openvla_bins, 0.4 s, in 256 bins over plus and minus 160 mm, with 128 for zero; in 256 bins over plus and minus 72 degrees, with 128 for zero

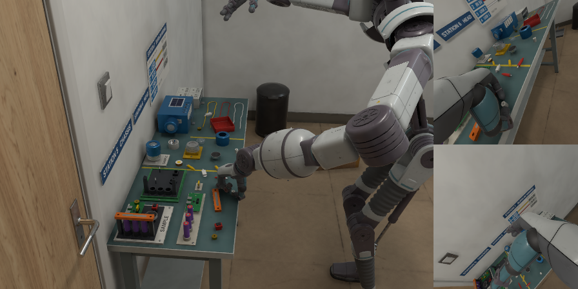R 75 -463 1583, -53 79 -30, -62 -12 78, 119, tips 21 -14 152, 30 130 154, 6 130 155. L 51 181 1632, 1 85 52, 69 37 -62, 11, tips 24 -36 133, 26 -79 134, 8 -55 93. Base. Camera 1807, -1 -85 -52

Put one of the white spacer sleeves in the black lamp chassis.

128 128 128 128 128 128 255 128 128 128 128 128 128 128 128 128 129 126 126 128 128 128 27 128 128 128 128 128 129 128 128 128 128 128 128
